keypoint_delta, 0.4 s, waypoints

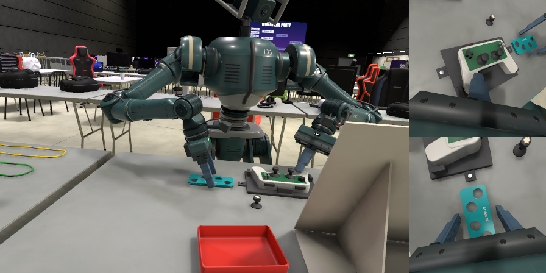R 36 311 705, 35 94 -3, -7 0 -100, 79. L 291 280 726, -50 79 -34, -75 -20 63, 0. Base. Camera 330, 1 27 96, 100 -5 0

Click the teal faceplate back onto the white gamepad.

R500501499497500460503500540 L499511498498501506505503501 B500500500
